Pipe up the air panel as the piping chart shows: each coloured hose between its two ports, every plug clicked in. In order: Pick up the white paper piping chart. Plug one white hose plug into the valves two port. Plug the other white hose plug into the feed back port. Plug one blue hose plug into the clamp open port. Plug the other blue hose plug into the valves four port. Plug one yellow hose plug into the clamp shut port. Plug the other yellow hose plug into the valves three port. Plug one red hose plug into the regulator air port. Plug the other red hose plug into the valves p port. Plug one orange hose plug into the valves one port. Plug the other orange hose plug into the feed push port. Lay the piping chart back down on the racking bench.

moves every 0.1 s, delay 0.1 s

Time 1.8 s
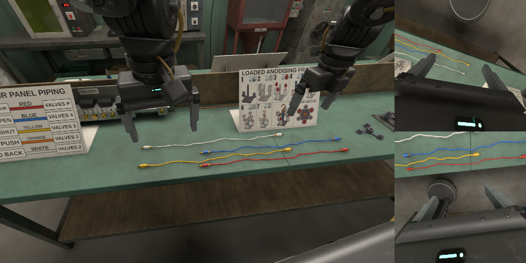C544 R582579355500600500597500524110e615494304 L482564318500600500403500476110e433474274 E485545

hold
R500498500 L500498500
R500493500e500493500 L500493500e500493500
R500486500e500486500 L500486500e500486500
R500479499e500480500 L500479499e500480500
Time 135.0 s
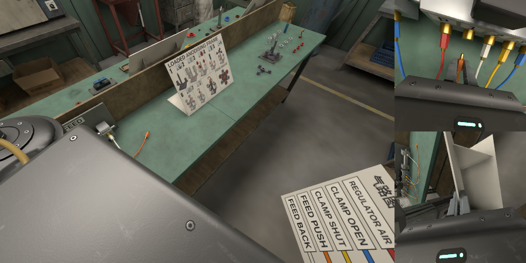C555 R613609245452579539587550506003e636552156 L335673290484597515570500571015e355549252 E533555

hold
hold
hold
L499500500
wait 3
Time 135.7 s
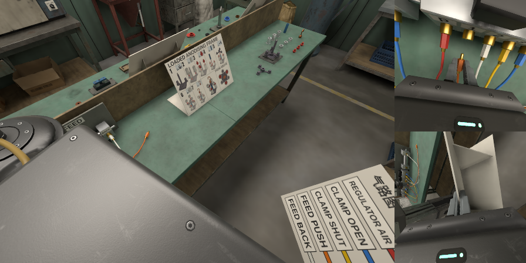C555 R613609245452579539586550506003e635552156 L334673290484597515570500572015e355549252 E533555

L495500507
L490500513
L489501513
L492501509
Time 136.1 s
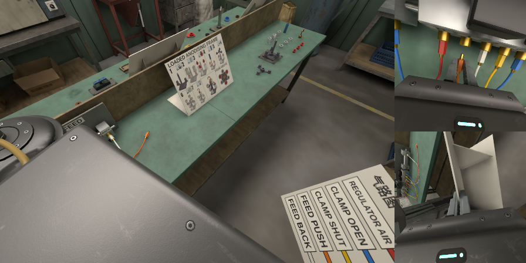C555 R613609245452579539586550506003e635552156 L332673294484597516570500571015e354550256 E533555

L493500506
L495499505
L495500505501500500500
L494500505501500501500
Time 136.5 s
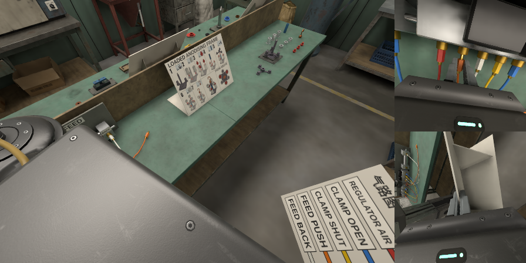C555 R613609245452579539586550506003e635552156 L329673297484597516570500572015e353551258 E533555

L493500507
L491500509501500502500
L490500510502500502500
L488500511
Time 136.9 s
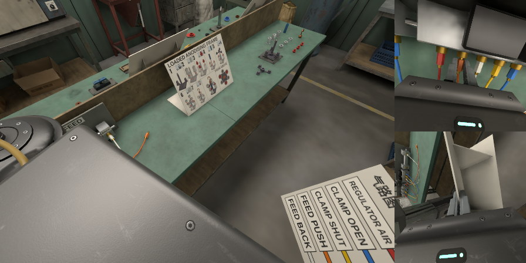C555 R613609245452578539586550506003e635552156 L328673298484597515570500571015e353551259 E533555

L489500511504500503500
R498498501 L492500508504500504500
L496500504502500503500
L500500501500500501500
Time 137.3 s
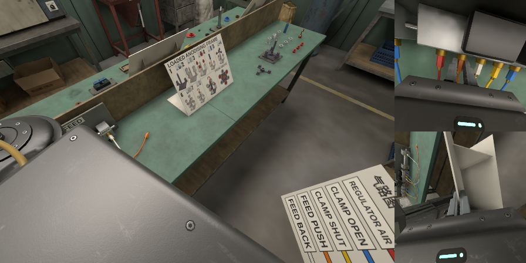C555 R613609245452578539586550506003e635552156 L327673299483597517570500571015e353552259 E533555

L501500500
L501500499
hold
R500500500
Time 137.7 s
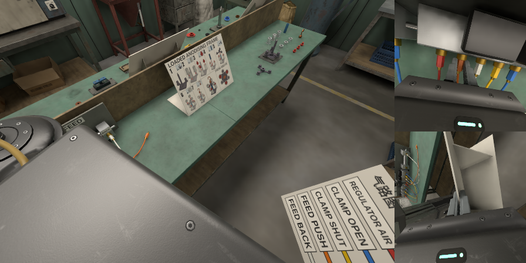C555 R613609245452579539587550506003e635552155 L328673298482597517570501571015e353551258 E533555

hold
L501500500500500499513
hold
hold
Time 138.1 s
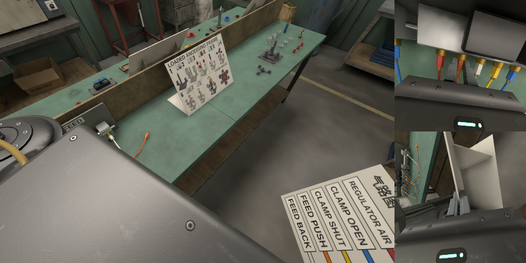C555 R613609245452579539587550506003e636552156 L328673298483597517570500571020e353551258 E533555

hold
hold
hold
L502494498
L505483495
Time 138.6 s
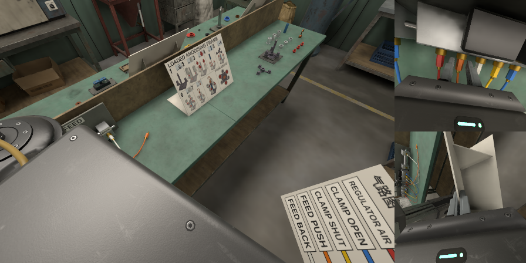C555 R613609245452579539587550506003e636552156 L328673298483597517570500571028e353550258 E533555

L512472495500501500500
L521466499500503500500e505468490
L531471509500507500503
L539483523500510500500
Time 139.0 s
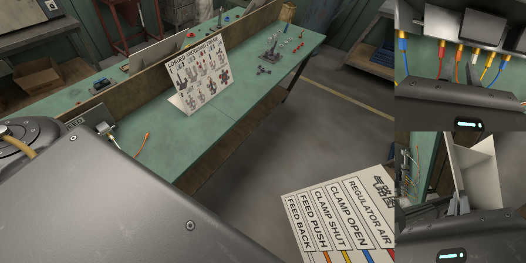C555 R613609245452579539587550506003e635552156 L334662297483597517572500569028e355539255 E533555

L546494535500513499500
L549500541500514499500
L552502543500515499503e493506536
L553501543500516500503e494510541
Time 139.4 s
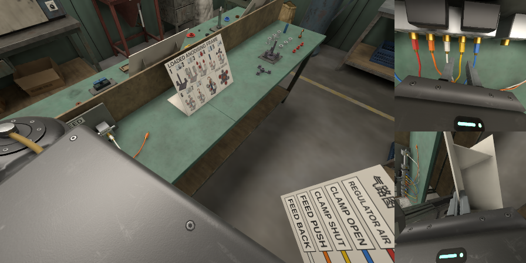C555 R613609245452579539587550506003e636552156 L354659311487597520584500555028e353538267 E533555

L552501542500515500500e496513547
L552501542500515500500e498512551
L552501543499515500500e502514557
L552501544499516500500e506514560
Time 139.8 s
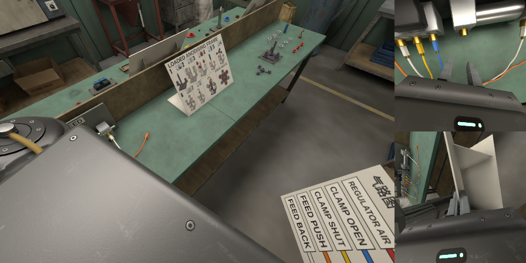C555 R613609245452579539586550506003e635552156 L375660328491597522594500535031e352544288 E533555

L552502544500516499500e510516562
L552501543500515499500e514516560
L552502542500515500500e519519559
L551501543500515500500
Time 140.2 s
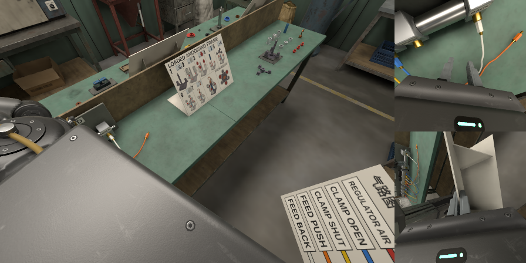C555 R613609245452579539587550506003e636552156 L398660346497597523599500513031e358551313 E533555

L551501542499515500500
L551501541499515500500
L547505538500513500500
L540511533500510500500
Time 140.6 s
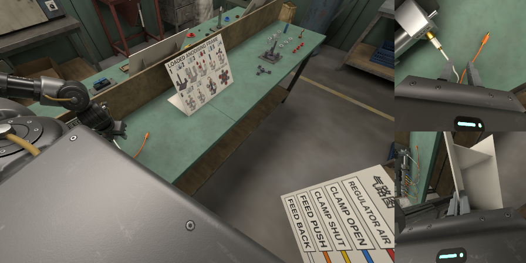C555 R613609245452579539587550506003e636552156 L419661363502597522600500492031e371557335 E533555

L531516525500507500500
L521517517
L512514510501502500500
L505507504
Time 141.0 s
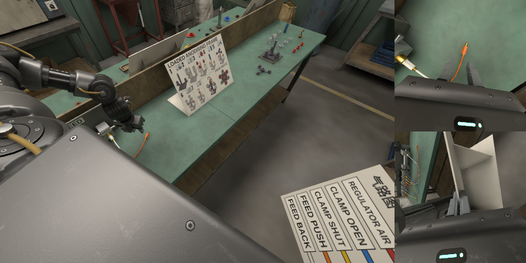C555 R613609245452579539586550506003e635552156 L431667373504597522599500484031e381561345 E533555

L501502500500500500500
hold
hold
hold
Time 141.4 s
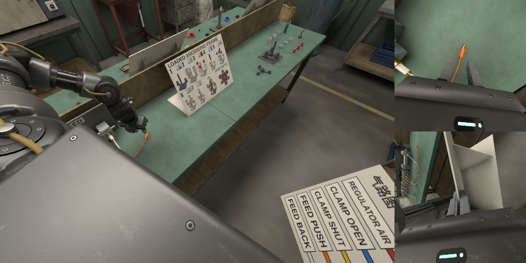C555 R613609245452579539587550506003e635552156 L432669373504597522599500483031e382562346 E533555

R500499500
L500504502500501500500
L502512506500503500500
L504521508500505500500
L505527509500505500500e515510512
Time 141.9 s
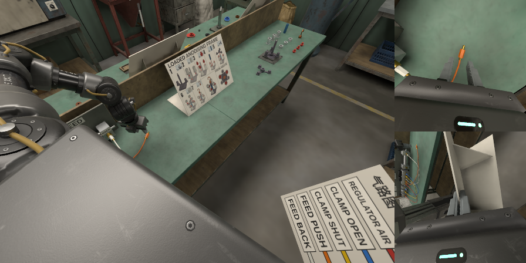C555 R613609245452579539587550506003e636552156 L432672375504597522598500480031e384564348 E533555

L503527507500503500500e514509511
L501523504
L500519500
L500515500501501499500
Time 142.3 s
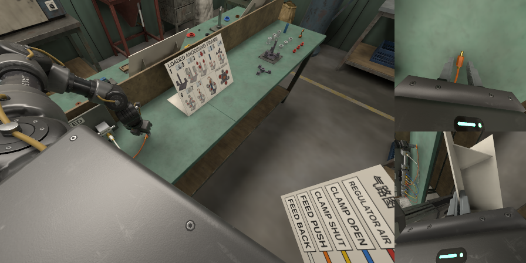C555 R613609245452579539586550506003e635552155 L433682377505598522597500477031e389568351 E533555

L499510500
L500505499500500500500
hold
L500500500
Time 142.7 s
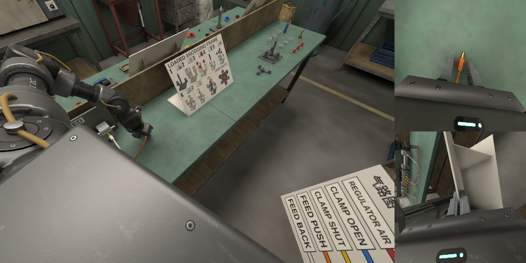C555 R613609245452579539587550506003e636552156 L434686377505597522597500476031e390569352 E533555

L500500500500500500469
hold
hold
hold
hold
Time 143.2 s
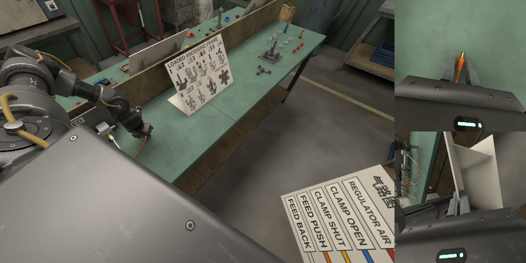C555 R613609245452579539586550506003e636552156 L434686377505597522597500476016e390569352 E533555

hold
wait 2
L499489500
L498477499
L494467495500497500500
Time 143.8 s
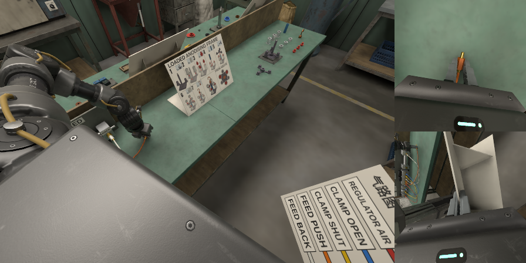C555 R613609245452579539586550506003e635552155 L433683377505597522597500476015e388567350 E533555

L487465490500493500500
L475471482500488500500
L464480475500483500500
L455487469500479500500
